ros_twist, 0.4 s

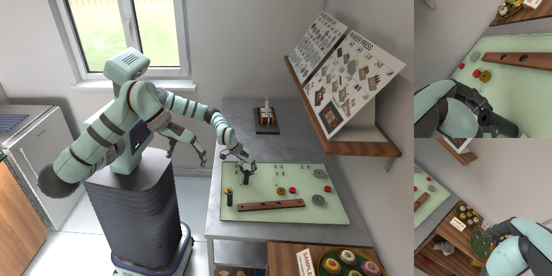R 455 -328 436, 0 0 -100, 100 0 0, 81, tips 13 -10 103, 18 89 104, 3 90 105. L 575 53 74, 0 0 -100, -100 -3 0, 17, tips 13 -25 104, 21 -55 105, 5 -54 105. Base. Camera 682 -825 874, -26 78 -57, 96 28 -4

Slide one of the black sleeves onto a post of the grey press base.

right_twist: {linear: {x: 0.000, y: 0.000, z: 0.000}, angular: {x: 0.00, y: 0.00, z: 0.00}}
right_gripper: {position: 0.081}
right_thumb: {thumb_x: 0.000, thumb_y: 0.000, thumb_z: 0.000}
right_index: {index_x: 0.000, index_y: 0.000, index_z: 0.000}
right_middle: {middle_x: 0.000, middle_y: 0.000, middle_z: 0.000}
left_twist: {linear: {x: -0.001, y: 0.000, z: 0.058}, angular: {x: 0.00, y: 0.00, z: 0.00}}
left_gripper: {position: 0.002}
left_thumb: {thumb_x: 0.000, thumb_y: 0.000, thumb_z: 0.000}
left_index: {index_x: 0.000, index_y: 0.000, index_z: 0.000}
left_middle: {middle_x: 0.000, middle_y: 0.000, middle_z: 0.000}
cmd_vel: {linear: {x: 0.000, y: 0.000}, angular: {z: 0.000}}
